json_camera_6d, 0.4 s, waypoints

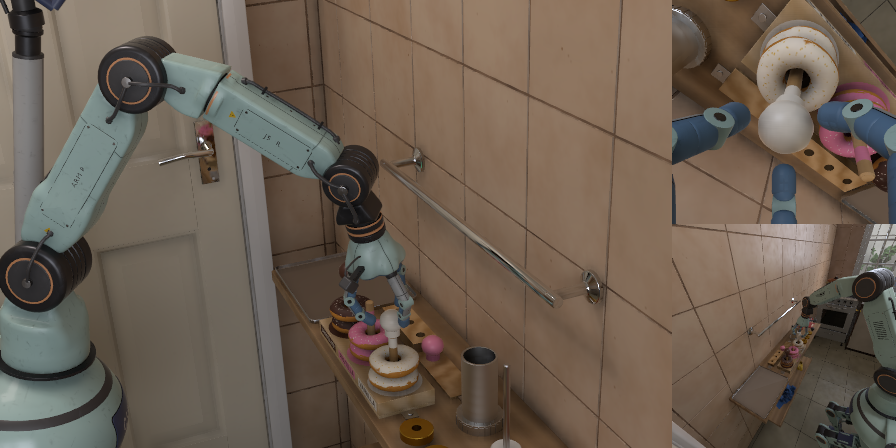R 88 142 1502, 26 85 45, -52 -27 81, 50, tips 0 -33 146, 29 17 146, -28 16 146. Base. Camera 903, -7 -91 -40
{"arm": {"position": [0.088, 0.142, 1.502], "rotation": [-0.813, 0.449, -0.370, -0.519, -0.272, 0.810], "gripper": 0.050, "thumb": [0.000, -0.033, 0.146], "index": [0.029, 0.017, 0.146], "middle": [-0.028, 0.016, 0.146]}, "base": [0.000, 0.000, 0.000]}

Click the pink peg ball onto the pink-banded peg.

{"arm": {"position": [0.097, 0.116, 1.517], "rotation": [-0.720, 0.492, -0.490, -0.642, -0.202, 0.740], "gripper": 0.051, "thumb": [0.000, -0.033, 0.146], "index": [0.029, 0.017, 0.147], "middle": [-0.028, 0.016, 0.146]}, "base": [0.000, 0.000, 0.000]}
